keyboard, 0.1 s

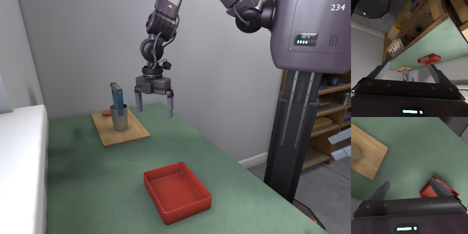R -75 307 742, 0 100 0, 90 0 -43, 110. L 430 325 530, -69 67 29, -49 -13 -86, 110. Base. Camera 1268, 0 41 91, 100 1 0

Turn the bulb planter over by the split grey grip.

R> f10 L> f10
